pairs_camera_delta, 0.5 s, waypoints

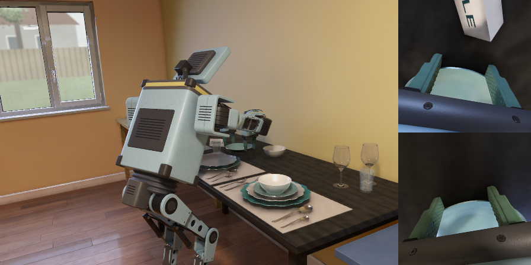R 326 100 2047, 3 96 26, -79 18 -59, 65. L 208 75 2194, 10 98 16, 79 -18 59, 64. Base. Camera 566, -7 -98 -21

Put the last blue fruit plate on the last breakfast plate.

R: position x=-14 y=-95 z=-14 rotation rx=+0.8 ry=-2.1 rz=+0.3 grip=-1 | L: position x=-2 y=-92 z=-31 rotation rx=-1.0 ry=-0.8 rz=-0.9 grip=-1 | base forward=+0 left=+0 turn_left=+0.0
